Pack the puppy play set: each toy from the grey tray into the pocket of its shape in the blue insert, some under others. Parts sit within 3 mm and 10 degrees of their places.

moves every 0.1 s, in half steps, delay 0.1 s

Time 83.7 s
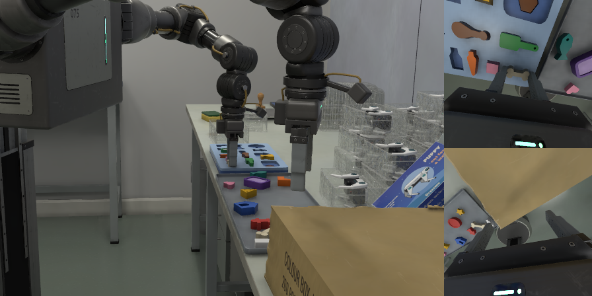C512 R534563481500600500479500402110e484478449 L509603666499600500512500401048e474508708

hold
hold
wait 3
L500490500
L500480500
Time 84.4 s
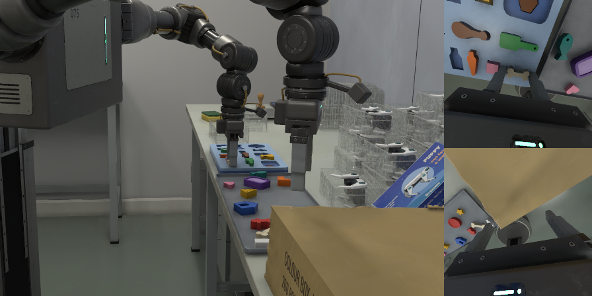C512 R534563481500600500479500402110e484478449 L509603666499600500512500401049e474508708

L501472494
L500472486500500500488
L504480462
L508490434
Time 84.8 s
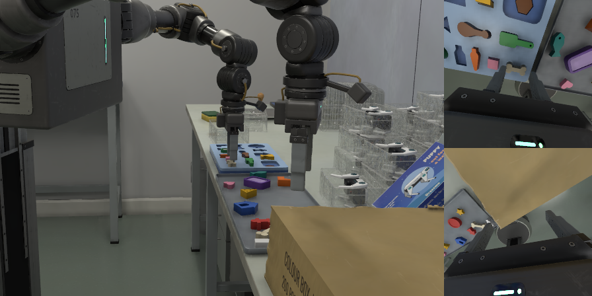C512 R534563481500600500479500402110e484478449 L509598665500600500512500401049e473507708

L511498401
L514500380
L516500364e620496410
L516498360e625486388
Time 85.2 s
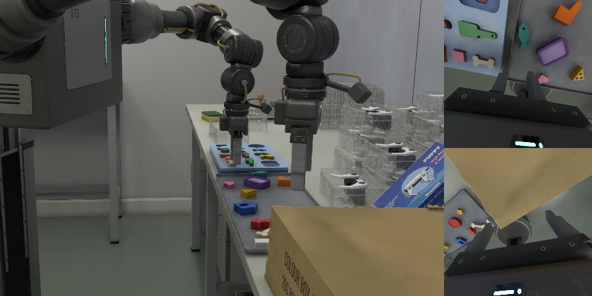C512 R534563481500600500479500402110e484478449 L512598640500600500512500401037e496507693

Re500500500 L515498363e615478375
L516498360e602484369
L517500362e585496361
L516500360e572502362
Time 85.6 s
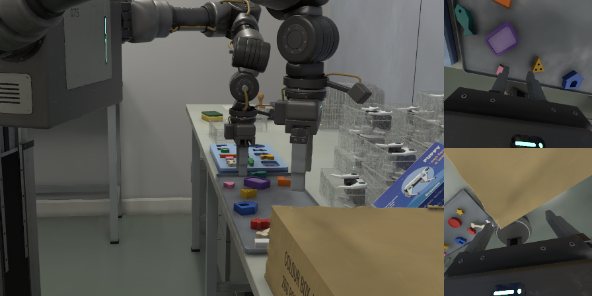C512 R534563481500600500479500402110e484477449 L515597612500600500512500401037e517504666

L516500364e556500365
L517498362e544496361
L514498361e533482354
L515498363e521484357
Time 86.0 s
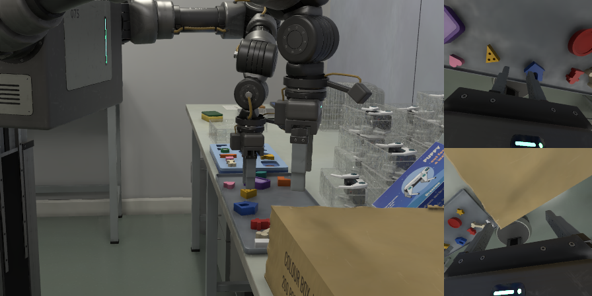C512 R534563481500600500479500402110e484478449 L518598584499600500512500401037e527502637

L516498364e510492366
L514502373e500504377
L511502398
L508502424
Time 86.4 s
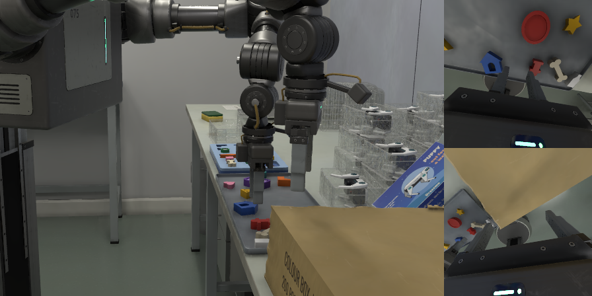C512 R534563481500600500479500402110e484478449 L521598560499600500512500401037e528502617

L507506458
L503508482
L501506497
L500504500
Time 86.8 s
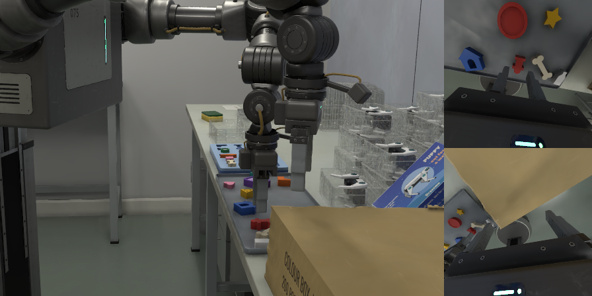C512 R534563481500600500479500402110e484478449 L522599552500600500512500401037e527503607

L500502500500502500500
hold
L500500500500500500500
hold
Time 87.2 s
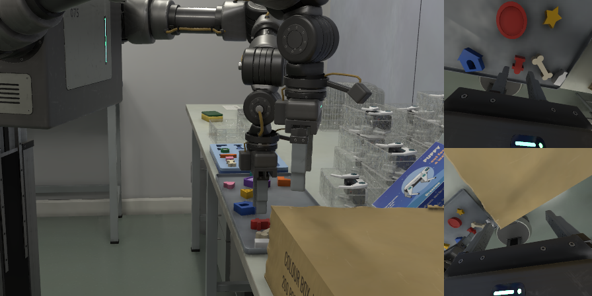C512 R534563481500600500479500402110e484478449 L522599552500600500511500401037e527504607

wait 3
L498508501
L498518501
L498526501
L500528500
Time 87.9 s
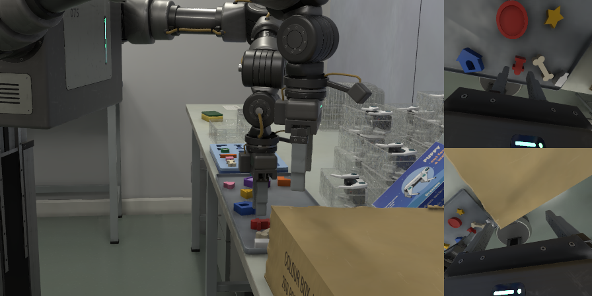C512 R534563481500600500479500402110e484478449 L522602552499600500511500401037e527506606

L500524500
L500518500
L500510500
L500504500500500500463
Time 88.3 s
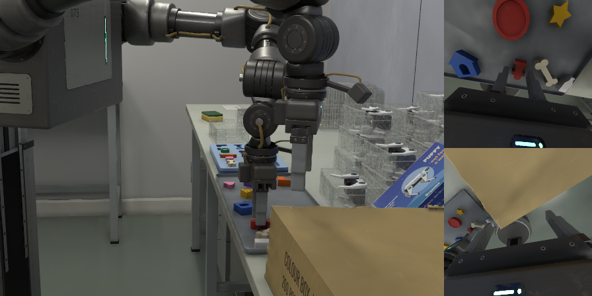C512 R534563481500600500479500402110e484478449 L522606552499600500511500401037e527509606

L500502500
hold
hold
hold
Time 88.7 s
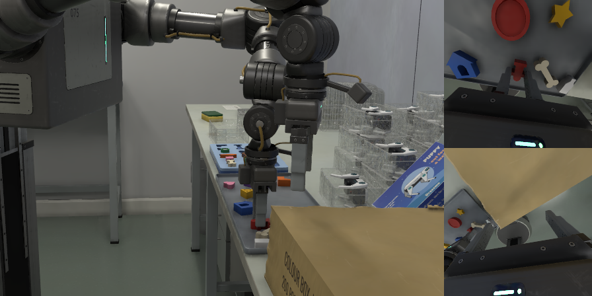C512 R534563481500600500479500402110e484478449 L522607552499600500511500401027e527509606

hold
L500498500
L500492500
L500484500
L499474503
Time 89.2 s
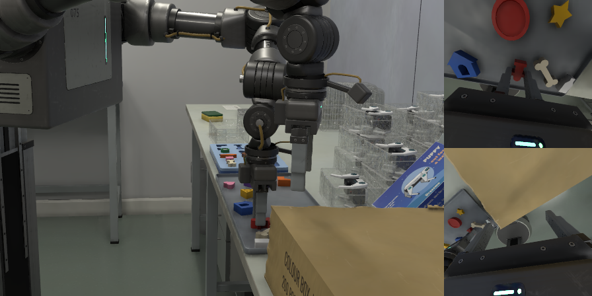C512 R534563481500600500479500402110e484478449 L522605552499600500511500401027e527508606

L500464507500496500500
L501462521500488500500
L501466539500478500500
L504476571500462500500
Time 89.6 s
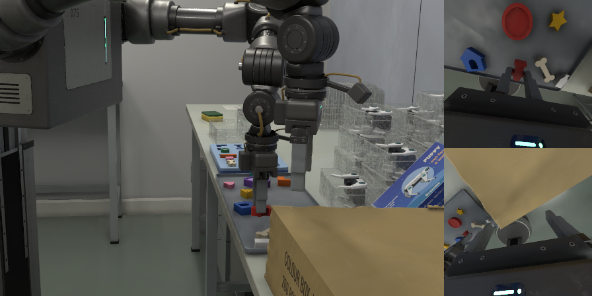C512 R534563481500600500479500402110e484478449 L522599555500600500517500401027e527504609

L505486598501446502500e504490597
L507494623501432502500e499496621
L508498637501426502500e490500637
Re499500498 L509500641500422500500e478502642
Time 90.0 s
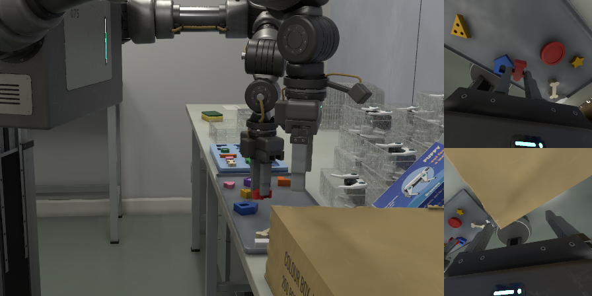C512 R534563481500600500479500402110e484478449 L524596580500600500560500420027e527503635

L508502644500420500500e465502643
L508500644501420502500
L508500644501420502500
L509500646503420501500
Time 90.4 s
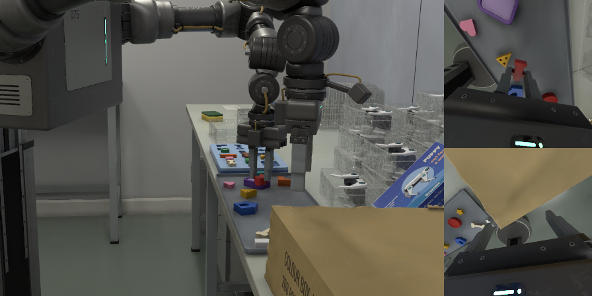C512 R534563481500600500479500402110e484478449 L526596609499600499593500464027e518503664

L508502647503418501500
L508500644502418499500e419500611
L508500644500420500500e413496605
L508500644500420500500
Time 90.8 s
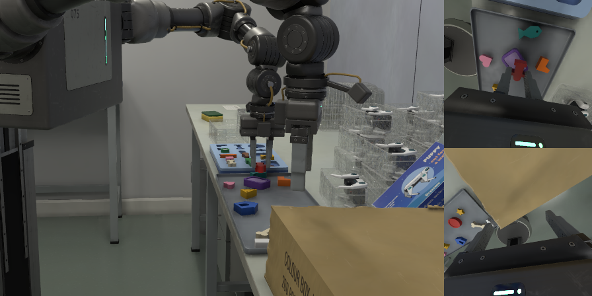C512 R534563481500600500479500402110e484478449 L527596638500600500598501521027e502503687

L509500646500420500500
L511500645503420501500
L510500643503420501500
L509500646503418501500
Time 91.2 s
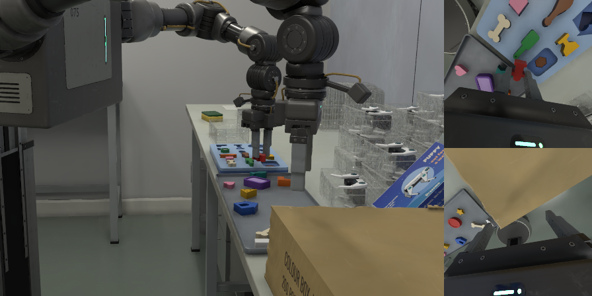C512 R534563481500600500479500402110e484478449 L529597668499600499571501570027e485505701

L509498646502420499500
L510498643502420499500
L509500638502422499500
L509504622502430499500
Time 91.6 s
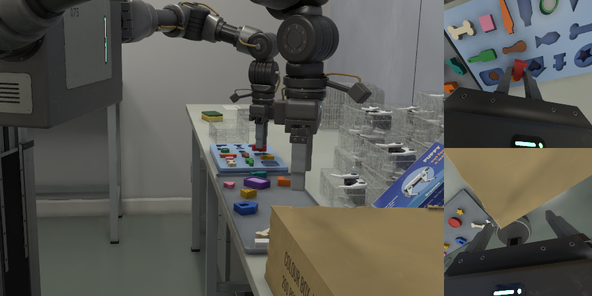C512 R534563481500600500479500402110e484478449 L531596697499600499522501598027e476506707

L508506606503442501500
L507510574503460501500
L506512546502474499500e510498496
L502514522502486499500
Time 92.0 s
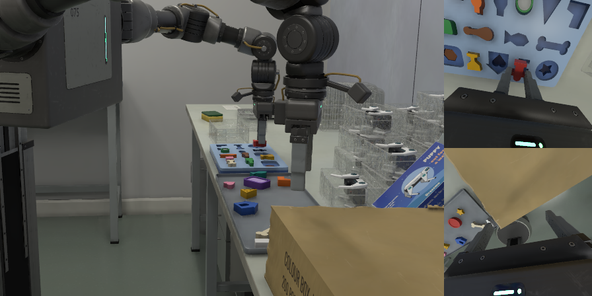C512 R534563481500600500479500402110e484478449 L532599714499600499490500599027e477507706

L501512509
L501510502
hold
hold
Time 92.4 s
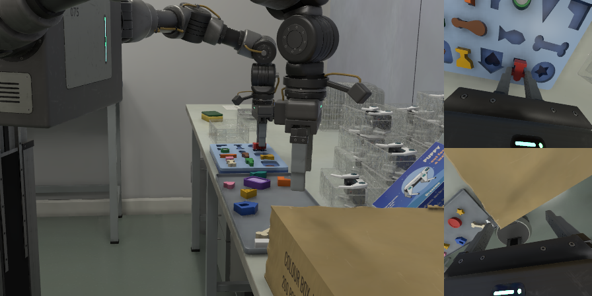C512 R534563481500600500479500402110e484478449 L532600715499600500488500599027e477507706

L499500498
hold
hold
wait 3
L500500500
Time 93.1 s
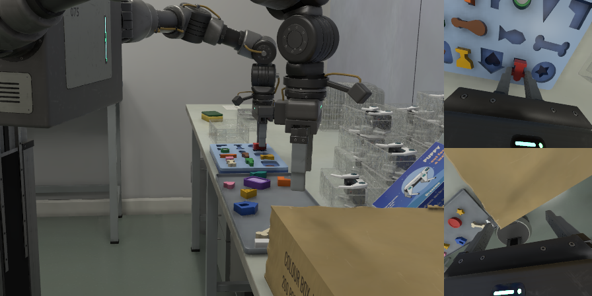C512 R534563481500600500479500402110e484478449 L532601715500600500488500599027e477507706

L500502500
L500504500
L500506500
L500506500
L499508498
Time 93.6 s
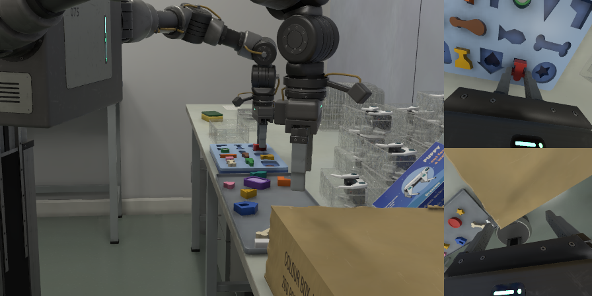C512 R534563481500600500479500402110e484478449 L532602715499600500488500599027e478507706

L499508498
L500508500
L500504500500498500510
L500502500500498500506
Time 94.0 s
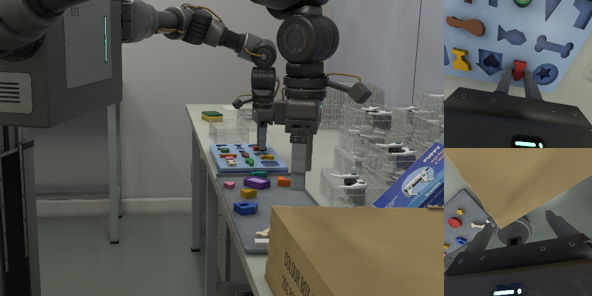C512 R534563481500600500479500402110e484478449 L532603715499600500487500599027e478508705

hold
hold
hold
hold
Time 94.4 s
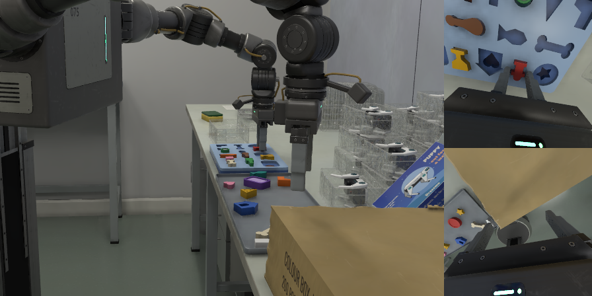C512 R534563481500600500479500402110e484478449 L532603715499600500487500599033e478508705

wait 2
L498490501
L499482498
L500474496500502500500
L500472488500504500522
L497478466500510500500
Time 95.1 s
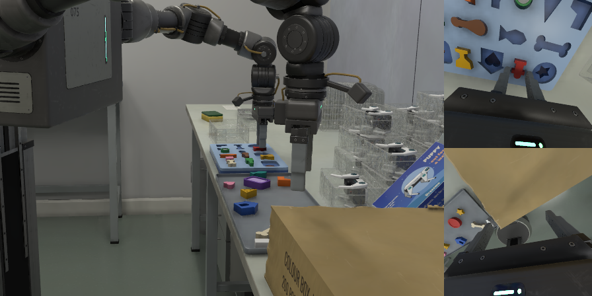C512 R534563481500600500479500402110e484478449 L532600714500600500488500599033e477507706

L494488438500518500500
L492496405500528500500
L489500382500534500500
L488500368498538501500
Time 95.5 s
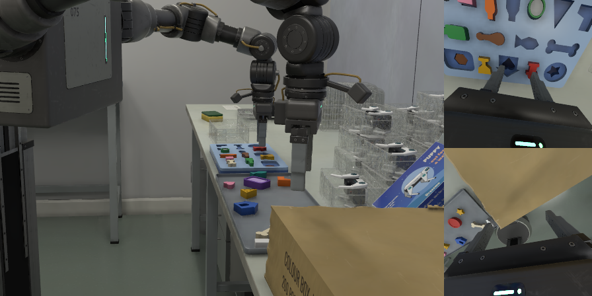C512 R534563481500600500479500402110e484478449 L531598700500600501502500600055e476506707

Re498500501 L487498364498540501500e531492482
L488500361498540501500
L488498361500540500500
L487500359498540501500
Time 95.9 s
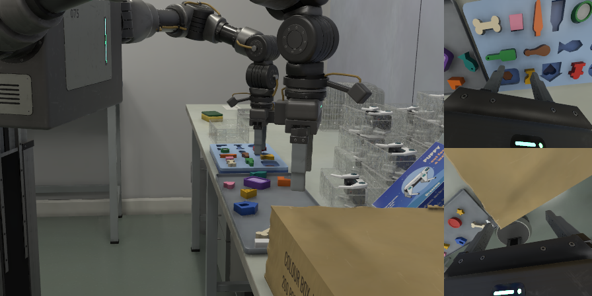C512 R534563481500600500479500402110e484477449 L529597673500600501529500596055e484505702

L488500361498540501500
L488500368498538501500e577496442
L489500374498536501500e576496433
L492502398498528501500e563500439
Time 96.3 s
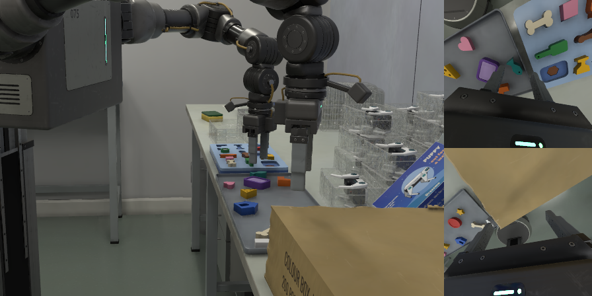C512 R534563481500600500479500402110e484477449 L526597645500600500555500584055e499505690

L493506429498520501500e545502455
L496506460498512501500
L497508483
L500506496500502500500
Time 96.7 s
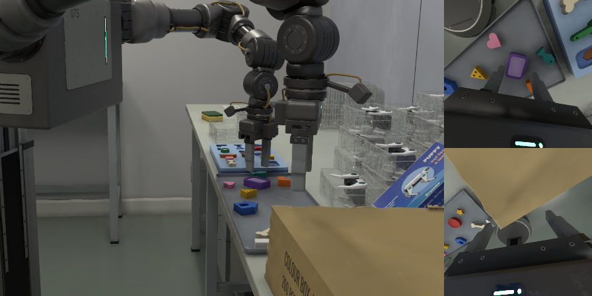C512 R534563481500600500479500402110e484477449 L525599632499600500565500576055e506505683

L500504500
L500502500
hold
hold
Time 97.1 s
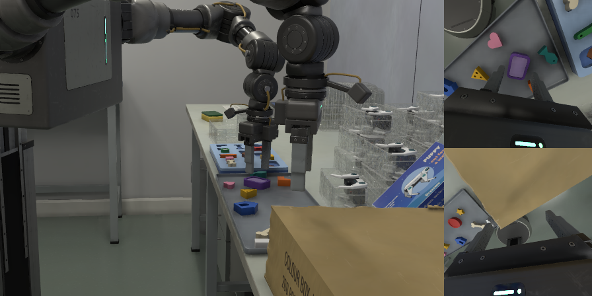C512 R534563481500600500479500402110e484477449 L525599632499600500565500576055e506506683

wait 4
L500510500
L500518500
L500526500500502500500
L500526500
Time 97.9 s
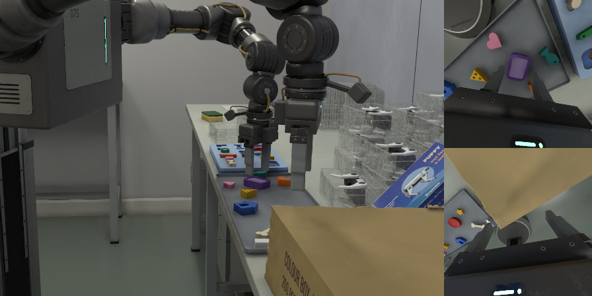C512 R534563481500600500479500402110e484477449 L525601632499600500565500576055e506507683

L500524500
L500518500
L499510498
L499506498499500498460
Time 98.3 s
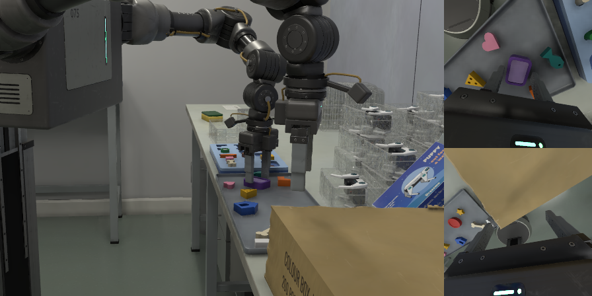C512 R534563481500600500479500402110e484477449 L525606632499600500566500575055e507510682

L500502500499500498460
L500500500500500500460
L500498500500500500460
L500498500500500500490
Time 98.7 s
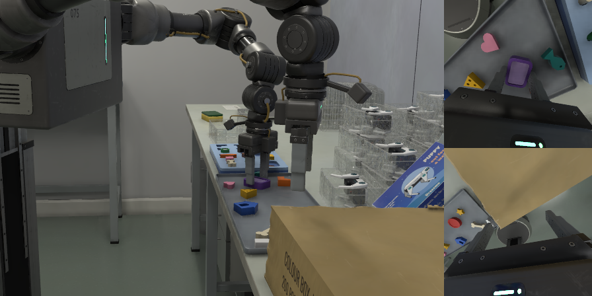C512 R534563481500600500479500402110e484477449 L525607632500600500566500575045e506510682

L500492500500500500490
L500484500500500500490
L500472500
L500464504500502500500
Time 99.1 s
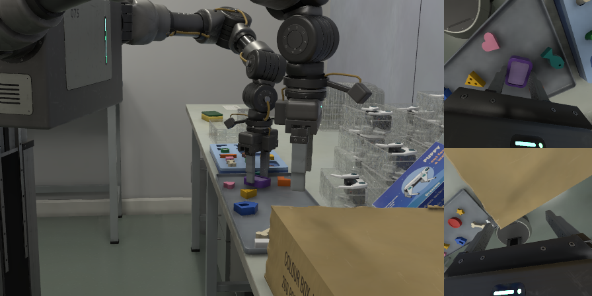C512 R534563481500600500479500402110e484477449 L525605632500600500566500575045e506509683

L505462518500508500500
L509466537500518500500
L518476562500532500500
L525486588500546500500e453486546
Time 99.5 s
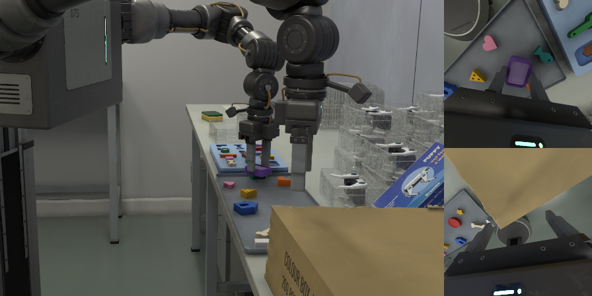C512 R534563481500600500479500402110e484477449 L526597637500600500572500569045e501505688

L532494610500556500500e447490550
L534498621500560500500e447492548
L531502613502558499500
L526506597502552499500
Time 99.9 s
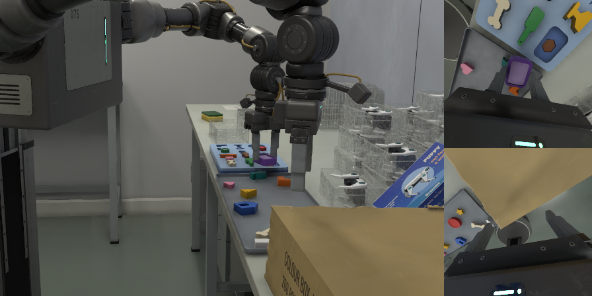C512 R534563481500600500479500402110e484477449 L533596659499600499593501537045e491504697

L521510570502538499500
L512514545502524499500
L507514522502512499500
L501514509
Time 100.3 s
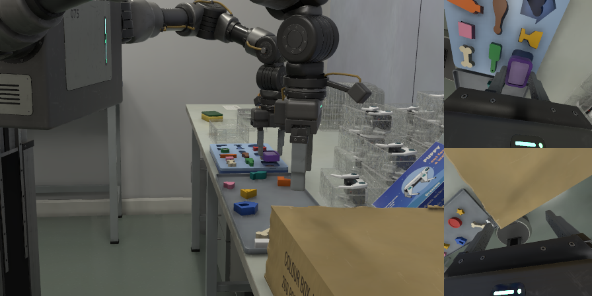C512 R534563481500600500479500402110e484478449 L536599672499600500599501514045e489505699

L501510502
hold
hold
L499500498
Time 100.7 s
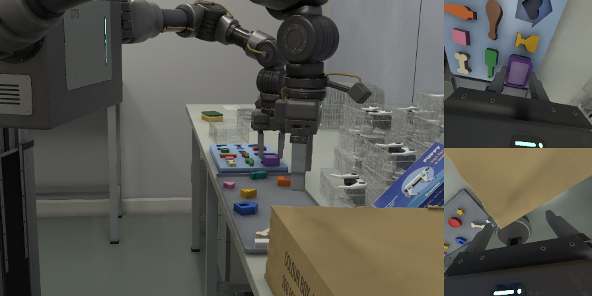C512 R534563481500600500479500402110e484478449 L536601672500600500599500513045e489505699

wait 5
L500500500500502500500
L501502502
L501506502500502500500
L500506500
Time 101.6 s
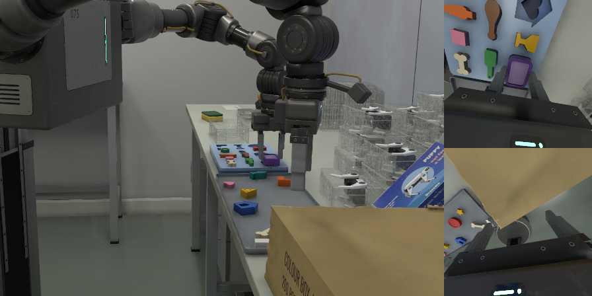C512 R534563481500600500479500402110e484478449 L537601673500600500599500512045e489505699

L500506500
L500508500
L500508500
L499508498
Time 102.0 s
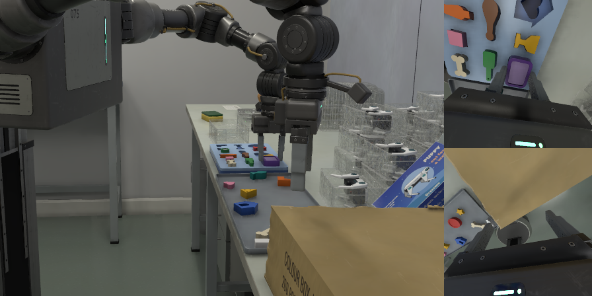C512 R534563481500600500479500402110e484478449 L537603673500600500599500512045e489506698

L500506500500500500510
L498502501500500500505
hold
hold
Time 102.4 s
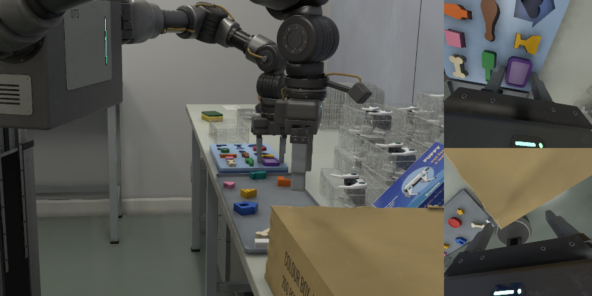C512 R534563481500600500479500402110e484478449 L536604673500600500599500512050e489506698

hold
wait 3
L500492500
L500482500
L501472494
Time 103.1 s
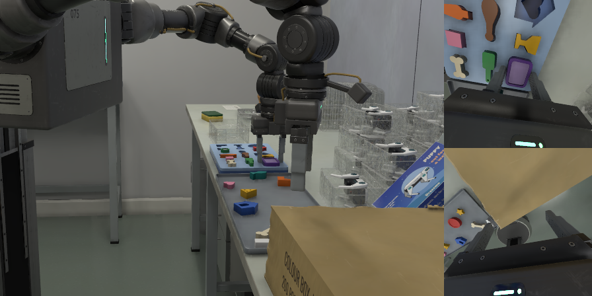C512 R534563481500600500479500402110e484478449 L536603673500600500599500512050e489506699

L501472487500502500492
L504478469500504500500
L510490444500506500500e530490476
L514496410500510500500e550492456
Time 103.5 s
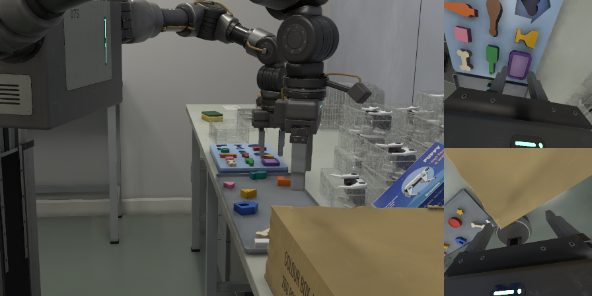C512 R534563481500600500479500402110e484477449 L537598668500600500599500510042e491504697

L518498387500512500500e565492442
L520500378500512500500
L519500381500512500500
L514504406500510500500
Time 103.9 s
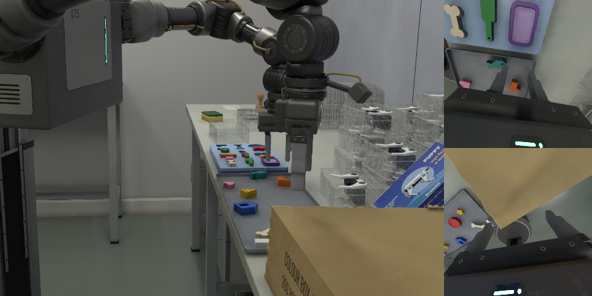C512 R534562481500600500479500402110e484477449 L541597649500600500600500503042e502503688

L511504431498508501500
L505506464
L501508483
L501506497
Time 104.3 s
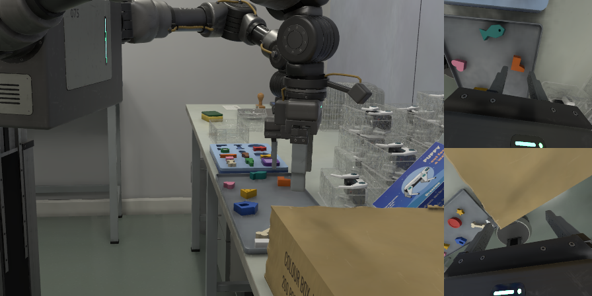C512 R534563481500600500479500402110e484477449 L543599634499600500600501497042e510504678

L500504500
hold
hold
hold
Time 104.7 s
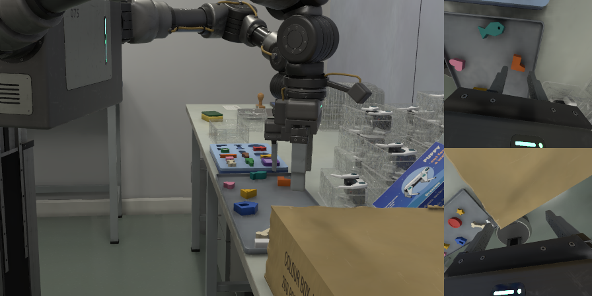C512 R534563481500600500479500402110e484477449 L543600634499600500600501497042e510505678

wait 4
L500508500
L500518500500502500500
L499526498
L499528498
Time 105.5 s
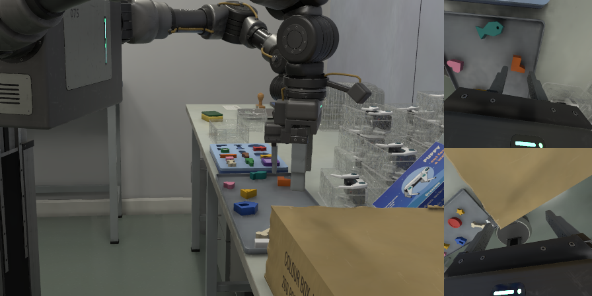C512 R534563481500600500479500402110e484477449 L543603634499600500600501497042e511506677

L500524500
L500518500
L498510501
L500506500502500499460
